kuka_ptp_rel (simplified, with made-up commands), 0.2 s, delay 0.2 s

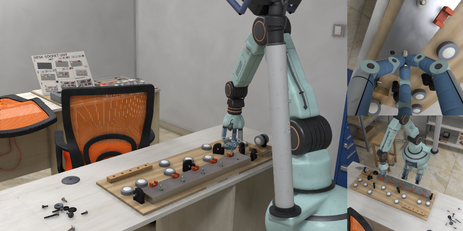R joints 20 18 118 7 34 -25, 377 -141 105, 1 0 -100, 100 0 1, 3, tips 0 -9 146, 8 5 146, -9 5 146. Torso joints 214. Base. Camera -651 1129 748, 71 -64 -30, -67 -75 2

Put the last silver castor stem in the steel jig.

PTP_REL {A1 0.68, A2 0.60, A3 0.26, A4 0.39, A5 -0.81, A6 -1.06}
GRIP(0.0)
